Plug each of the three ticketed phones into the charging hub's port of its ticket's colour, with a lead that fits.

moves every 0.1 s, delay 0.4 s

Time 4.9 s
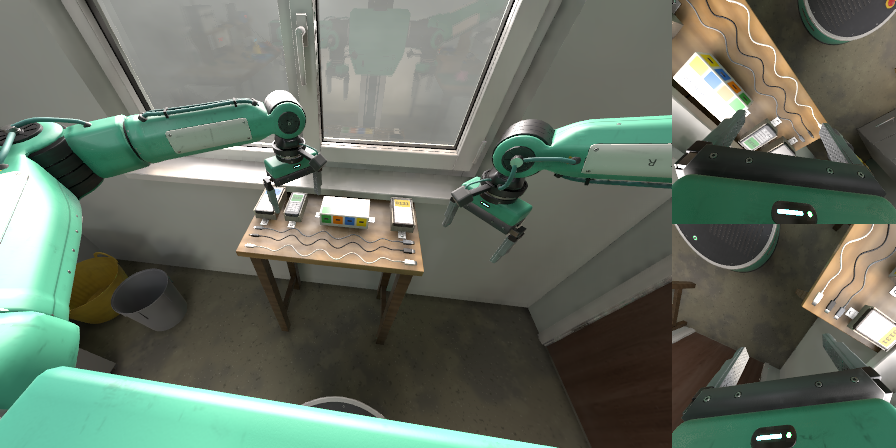C546 R572601336501600500447501585110e638519277 L474602369500600499419500442110e389549330 E507546

R485550510501521501467 L454538509500473501460
R494538504501514500500 L468544507500477500460
R499524501501508500500e498519507 L482544503500482500460
R501510500e502514502 L492534501500488500476
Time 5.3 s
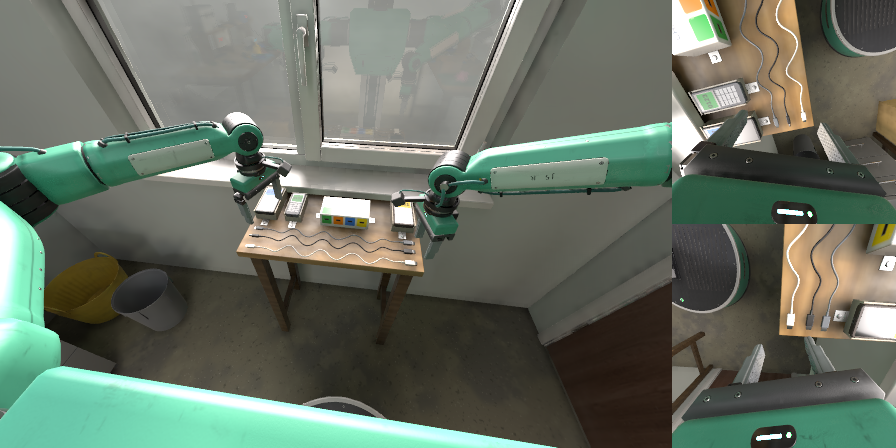C546 R554623349501600499495501600050e623526299 L446616374501600500452501412094e374555320 E507546

R501503499 L498521499501493500500
L501509499
L501502499
L501499500500500500500
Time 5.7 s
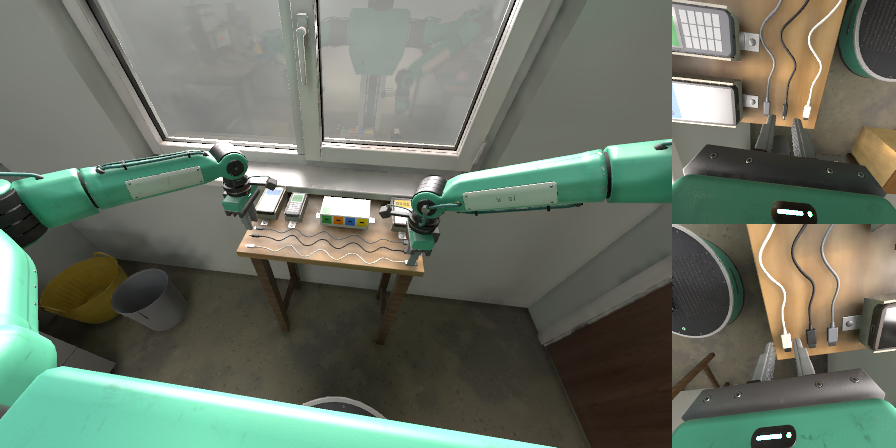C546 R551638351500600499513501599027e618535306 L434634377500600499482499402020e368563314 E507546

R501499499500501500500
hold
hold
hold
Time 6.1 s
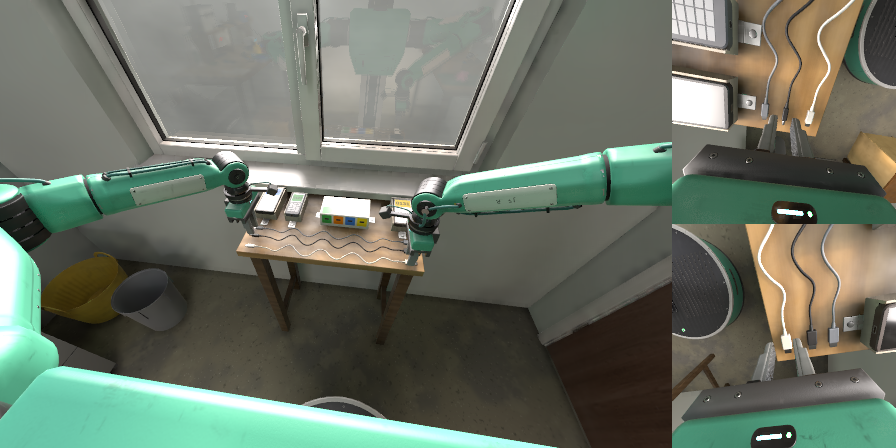C546 R551638351500600500513500599027e618537306 L434638377500600500486500401020e368565314 E507546

hold
R501499499 L501498498
R501498498 L501497498
hold
R501499499
L501499499
hold
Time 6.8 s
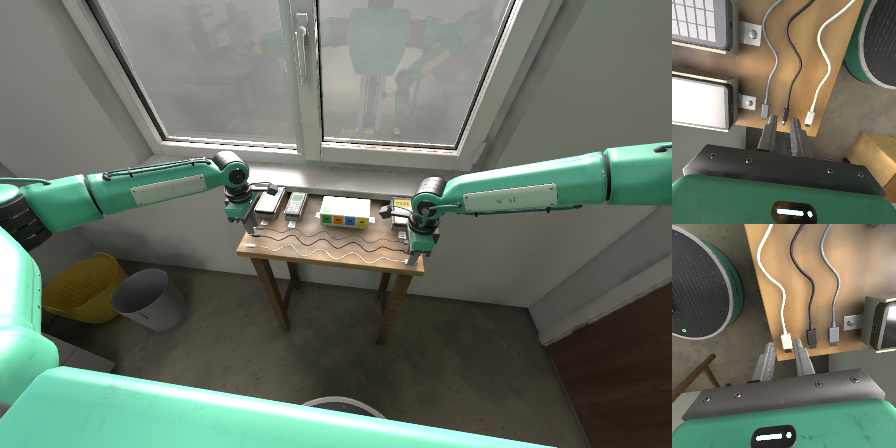C546 R551638351500600499514501599027e618537306 L434638377500600500486500401020e368565314 E507546

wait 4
R502505500 L500504499e503499503
R503511501 L501509498
R502513501 L501511498
R501511500 L501511498
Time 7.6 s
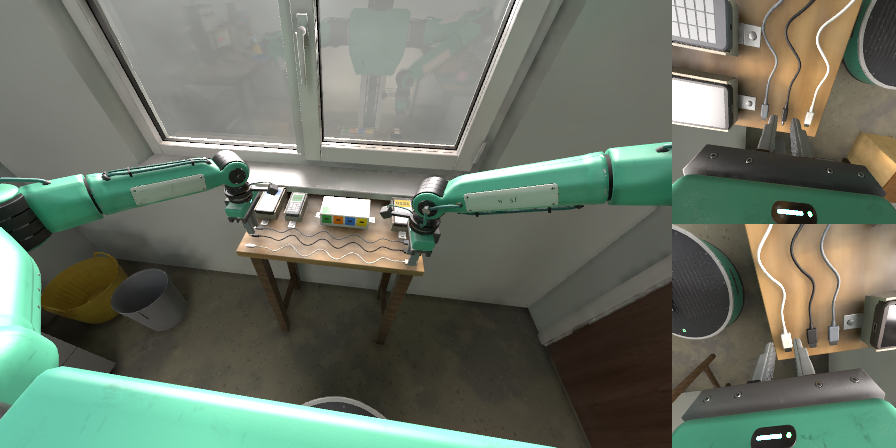C546 R551638351500600499514501599027e618537306 L434638377500600500486500401020e368565314 E507546

R501509499 L500509499
R500507499 L500507499
R500504499 L500506499
L501506499
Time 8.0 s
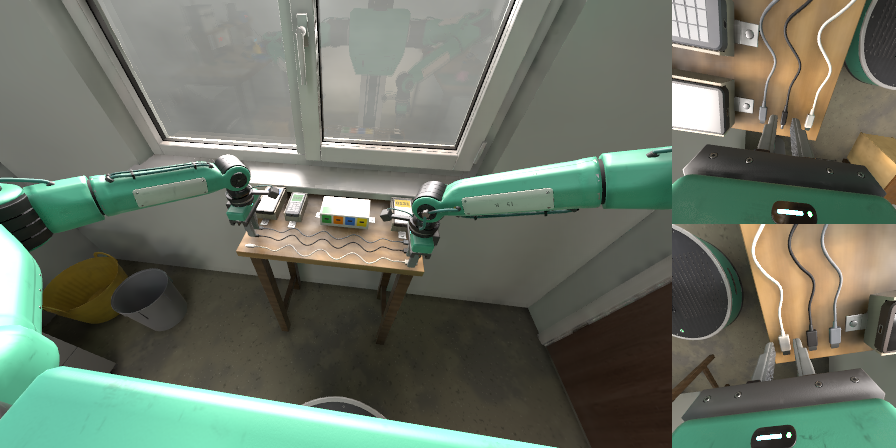C546 R552641351500600499514501599027e618539306 L434641377500600500486500401020e368565315 E507546

hold
hold
R500500499500501500473 L501500499500500500480
hold
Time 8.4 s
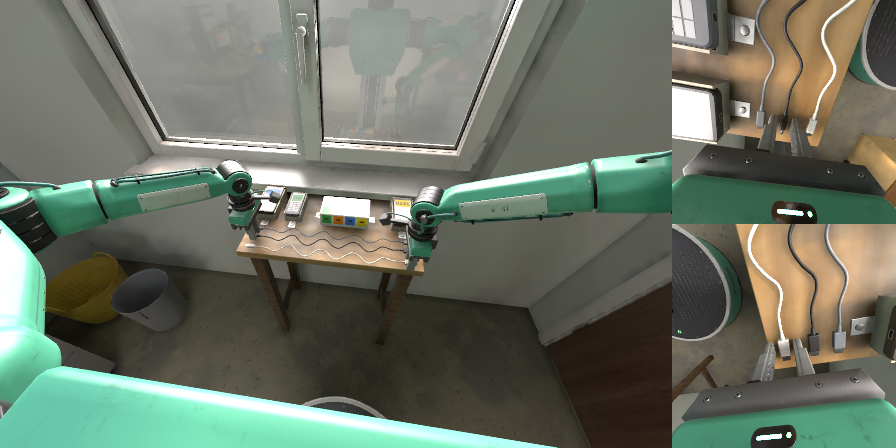C546 R552644351500600500514500599027e618541307 L434645377500600500487500401020e369567315 E507546

hold
L500500500
hold
hold
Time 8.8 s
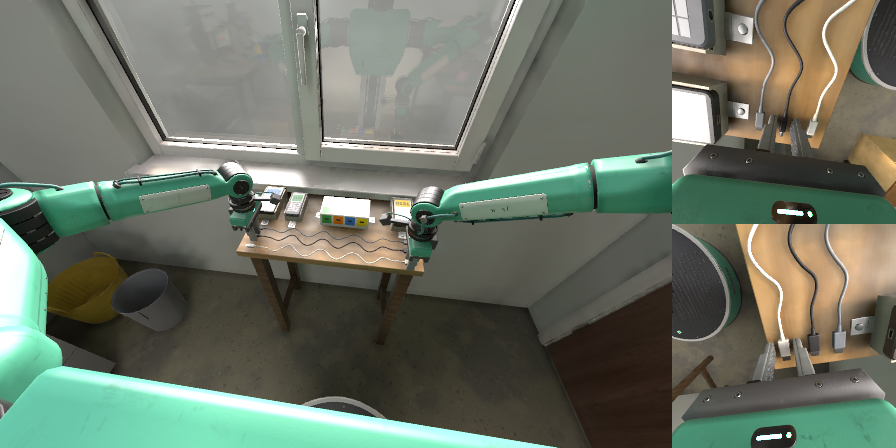C546 R552644352500600500514500599019e618541307 L434646377500600500486500401013e369567315 E507546

R500494499500497500500 L500494500500503500500
R499486499500494500500 L501487500500507500500
R495478503500487500500 L504479499501514500500
R489474506500480500500 L509475499501521500500
R481473511500472500500e486491508 L515475500500528500500e507489510
R474474516500466500500e479493512 L520477501500533501500
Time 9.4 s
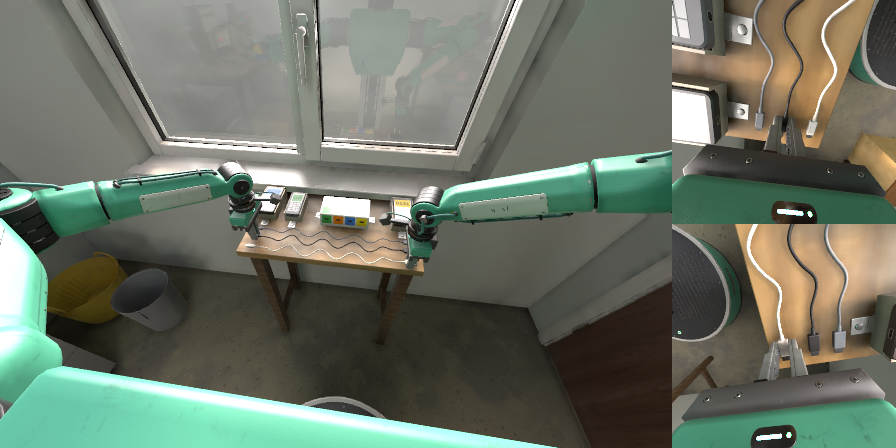C546 R552644351500600500513500599015e618540307 L434645377500600500485500401008e369567315 E507546

R472477518500463501500e478498513 L522480501500535501500
R471482518499463501500e477503514 L523484501500536500500
R470489519500463500500e473507516 L524488502500537500500
R468496520500462500500e470511517 L527493503500537500500
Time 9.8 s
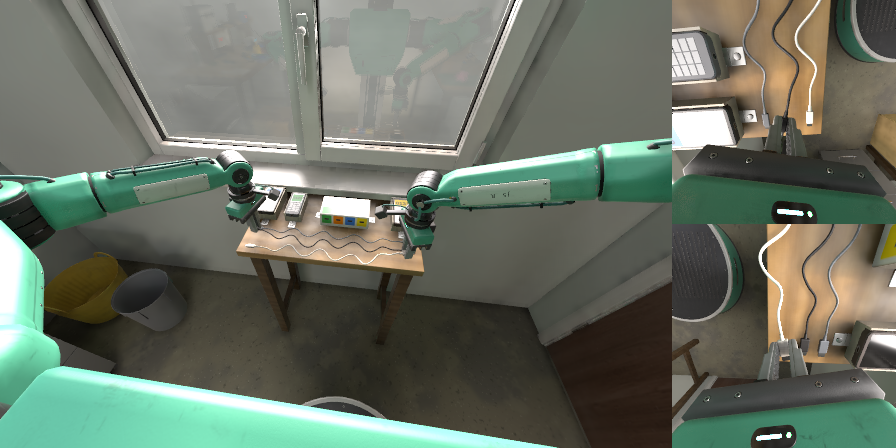C546 R547634354500600500485500599015e616536308 L437636377500600500457501410008e370564316 E507546

R468505521500462500500e469517517 L527502504500536500500
R469511521500463501500e468521517 L527508504500535500500
R473515518500467501500 L523512503500532500500
R480515515501472500500 L518513504501527500500
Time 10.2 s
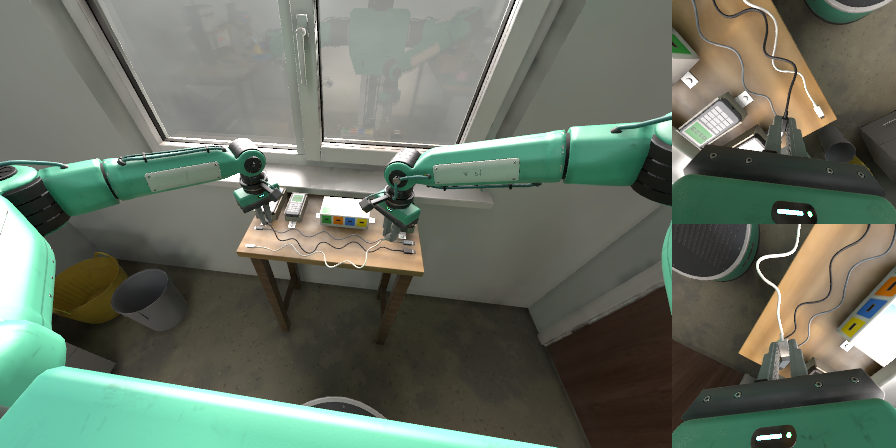C546 R535627363500600500436501577015e605536314 L447630378500600500417500444008e375561321 E507546

R490516511501481500500 L510515505501519500500
R497515508501488500500 L505514505500513500500
R501510507 L502509506
R502503507500498501500 L502503506501502500500
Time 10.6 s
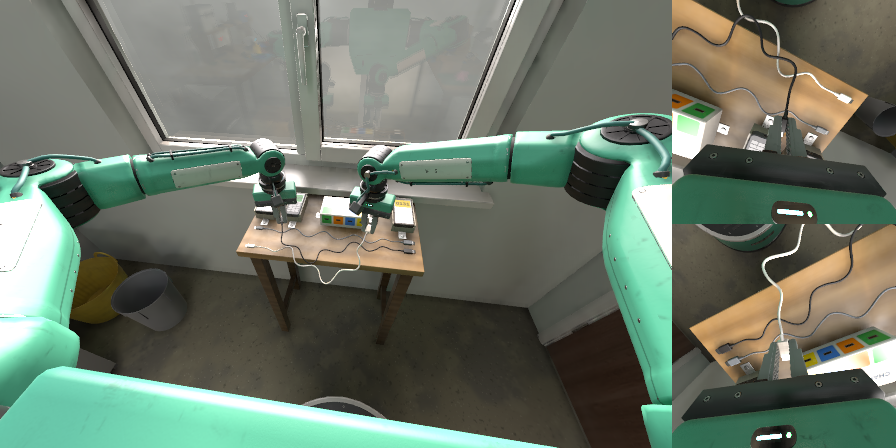C546 R522631371500600499406501533015e593544320 L458632380501600499400500492008e383562327 E507546

L501499503
R501499500500500500500
hold
hold
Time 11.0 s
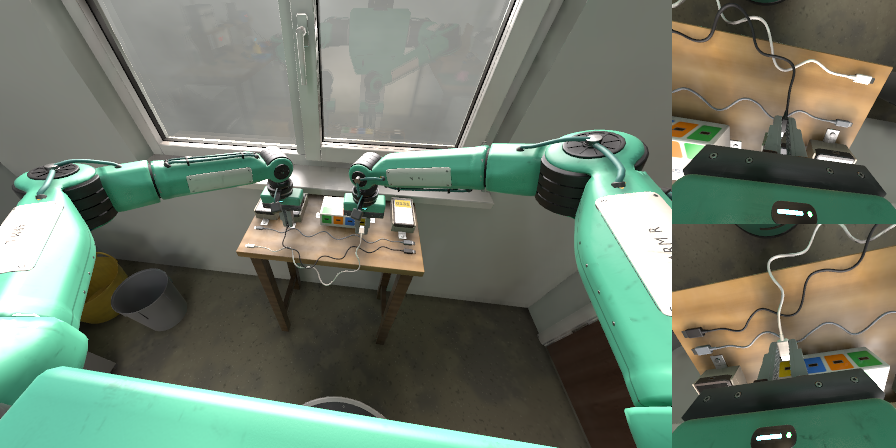C546 R519637375501600500401501514015e588549322 L461638382501600499401501513008e387565329 E507546

hold
hold
R501499499
hold
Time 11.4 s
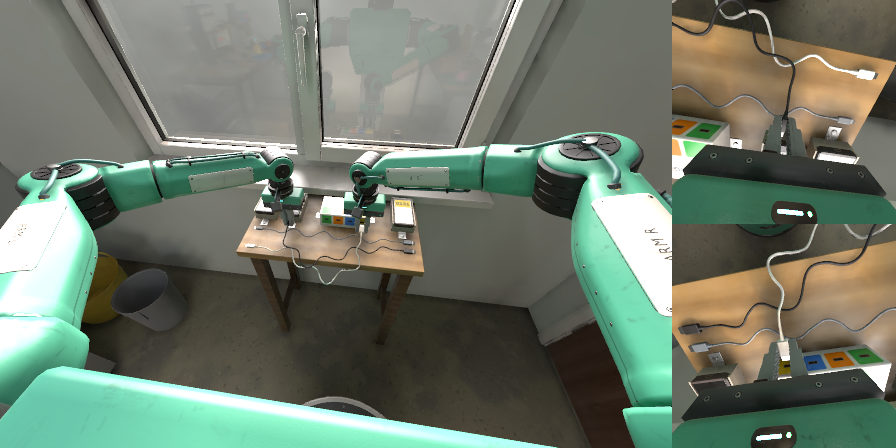C546 R519637377500600500401500513015e587550322 L461638384501600500401501513008e388565329 E507546

hold
R501500503 L501500504
R501500507 L501501507
R501500507 L501500507
R501499505 L502499505
R501499504 L502498504
R501500505 L502499505
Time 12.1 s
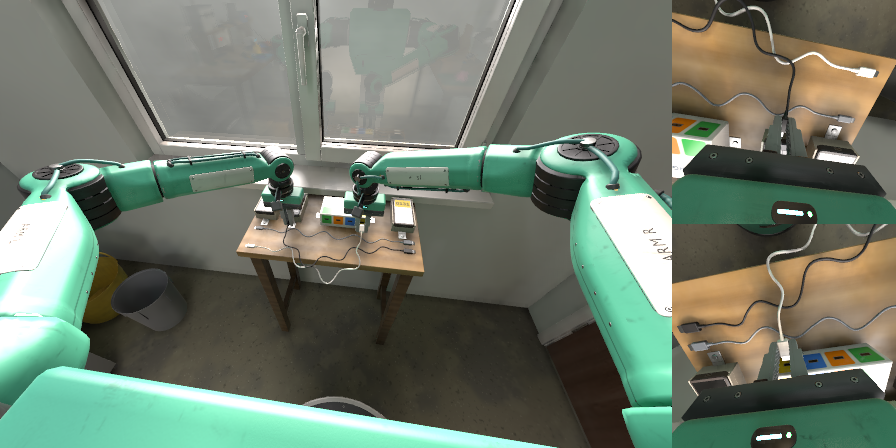C546 R519637378500600500401500513015e587550323 L461639385501600500401501513008e388565329 E507546

R502499507 L501499508
R502499510 L502499509
R502500511 L502499510
R503500511 L501499509
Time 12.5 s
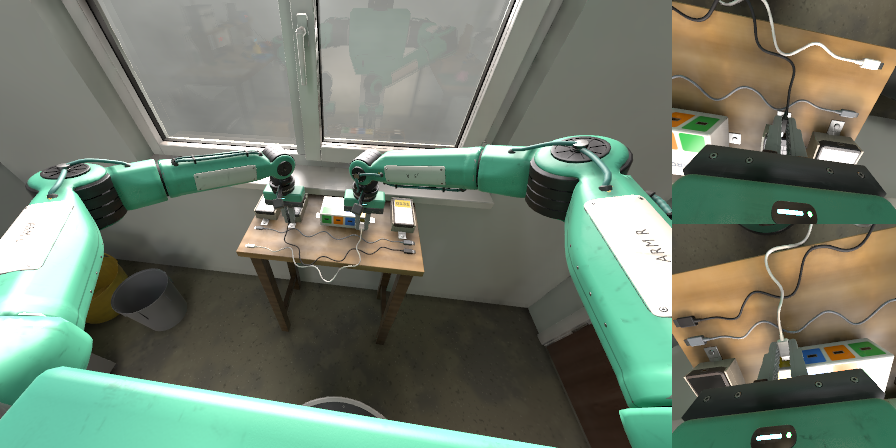C546 R519637380500600499401500513015e586551323 L461639387501600500401501513008e390566330 E507546

R503500510 L501499507
hold
R502500504 L501499504
R501500501 L500499501e499497500
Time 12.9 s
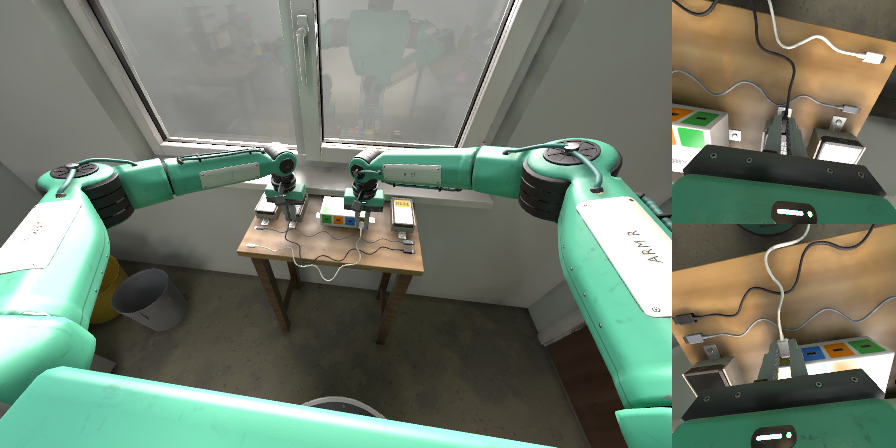C546 R519637383500600498401501513015e584553325 L461639390501600499401501513008e392567332 E507546

R501500500 L500499499e500496501
R501499499 L500499498
R501499499
hold
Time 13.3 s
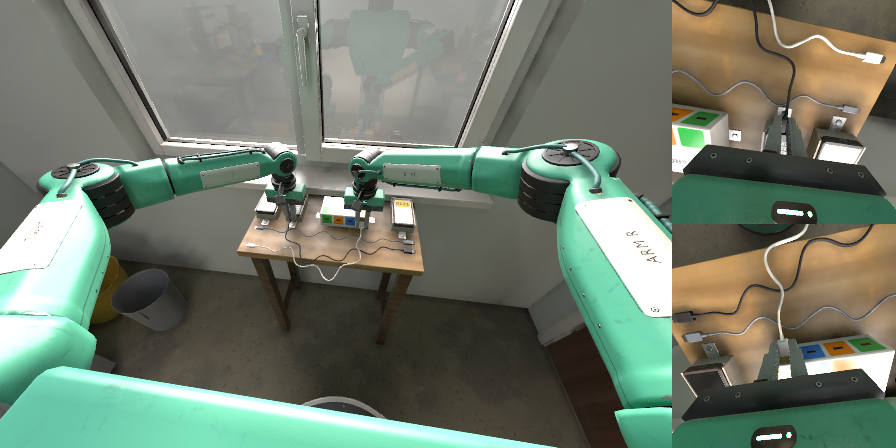C546 R520637383500600499401501513015e584553325 L462639390500600499401501513008e392567332 E507546

L500499499500500501500
hold
hold
hold
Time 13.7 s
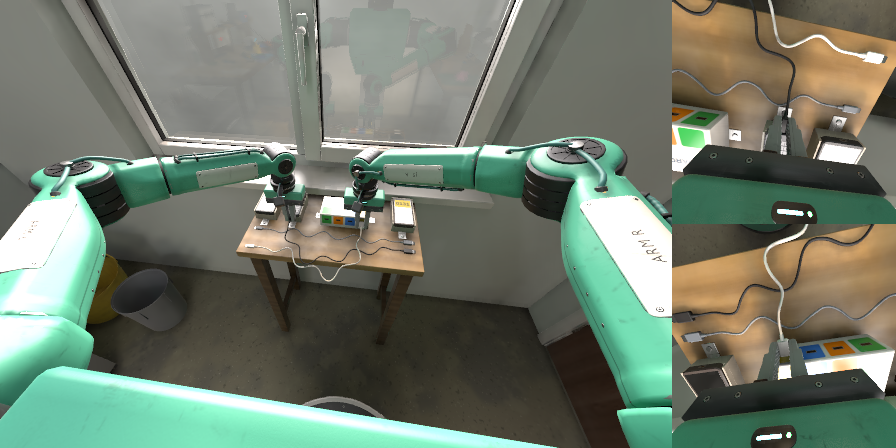C546 R519637382500600499401500513015e585552323 L461639389501600500401501513008e391565331 E507546

hold
R501499498500500500512 L501499498500500500512
hold
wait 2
R500496499501501500500 L500496499500499500500
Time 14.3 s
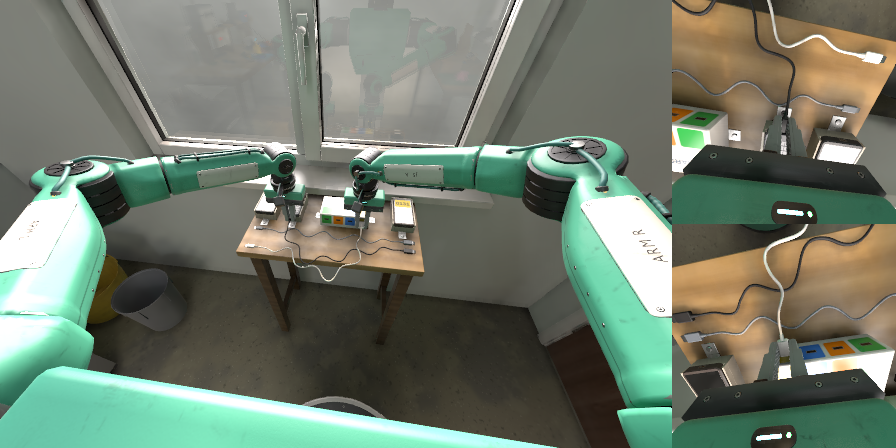C546 R519637382500600500401500513015e585552323 L461639389500600500401500513008e391565331 E507546

R500490498501503500500 L500490498500496500500
R504485494500509500500 L497484494500490500503
R511483490500517500500e510485496 L492482489500483500500
R520487486500526500500 L484486485500475500500
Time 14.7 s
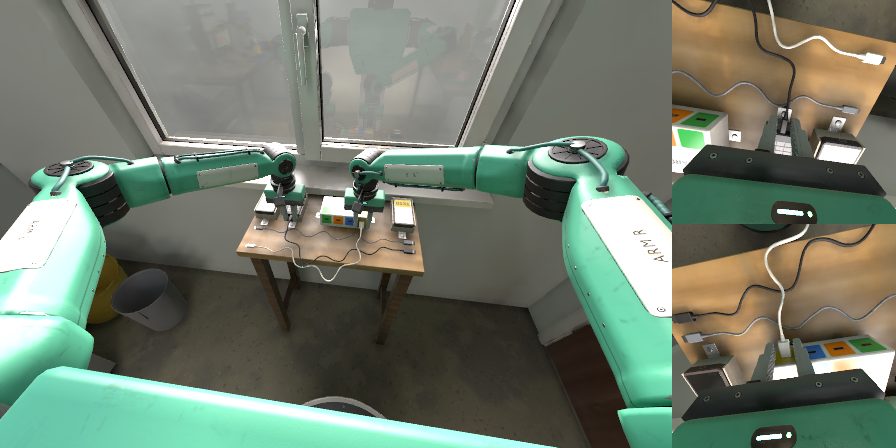C546 R519637382500600500401500513027e585552323 L461639389500600500401500513020e391565331 E507546

R527493482500532500500 L478493481500468500500
R532500481500535500500 L474499479500464500500e476499484
R534502481500537500500 L473502478500463500500e475500482
R533501481500537500500 L474502478500464500500e474500480
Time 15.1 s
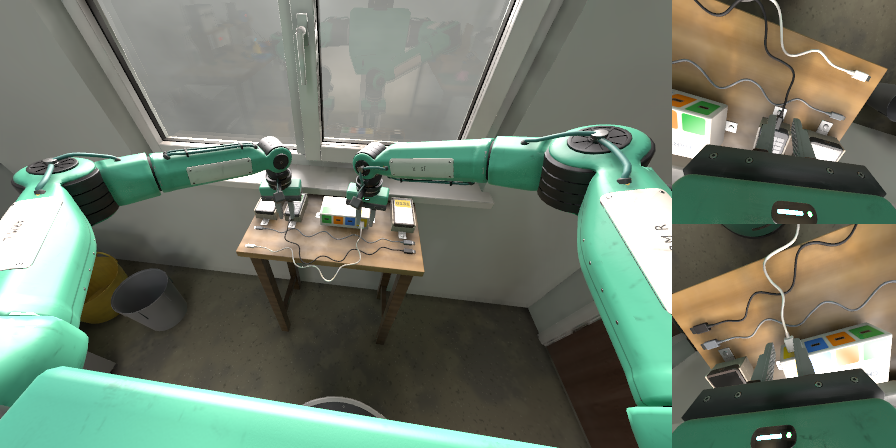C546 R522631379500600500405500531027e588547322 L459633386500600500400500495023e388563329 E507546

R534502480500537500500 L473502477500464500500e477501481
R533501480500536500500 L474500479500464499500e478500480
R533502480500536500500 L474502479500463499500
R528505483500534500500 L477506481499465500500
